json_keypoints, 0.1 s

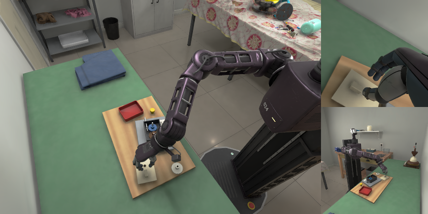R 603 117 86, 1 13 -99, 99 11 2, 20, tips 12 23 104, 20 56 105, 5 56 105, -8 34 55, -18 33 50. Camera 588 368 738, -8 -63 -77, -100 9 3
{"arm": {"points": [602.5, 101.6, 205.2, 583.1, 115.1, 85.9, 623.3, 119.4, 86.7], "thumb": [12.4, 22.7, 104.5], "index": [19.7, 55.6, 105.5], "middle": [5.5, 55.7, 105.3], "ring": [-8.0, 33.8, 55.4], "little": [-17.7, 33.1, 49.7]}}

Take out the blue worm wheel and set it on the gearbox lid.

{"arm": {"points": [593.4, 67.5, 237.1, 575.0, 78.4, 117.3, 615.4, 80.4, 118.1], "thumb": [12.5, 22.2, 104.5], "index": [19.7, 56.2, 105.5], "middle": [5.7, 55.8, 105.3], "ring": [-8.0, 33.8, 55.5], "little": [-17.5, 33.1, 49.8]}}
